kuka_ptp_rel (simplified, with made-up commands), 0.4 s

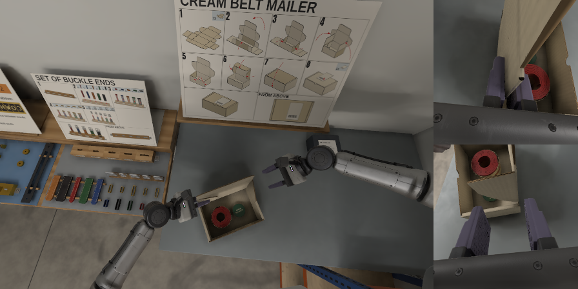R joints 34 65 -74 114 109 -43 -82, 322 -210 221, -14 76 -63, 98 18 0, 44. L joints -10 25 -34 110 72 -45 -69, 288 26 155, 16 -90 -41, -98 -18 -1, 7. Torso joints 583. Base. Head -8 69. Camera 215 -8 887, 36 -5 -93, -14 -99 0

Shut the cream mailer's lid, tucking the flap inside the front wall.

R: PTP_REL {A1 15.58, A2 -8.80, A3 -3.70, A4 13.28, A5 -36.52, A6 -21.03, A7 45.50}
R: GRIP(14.3)
L: GRIP(0.0)
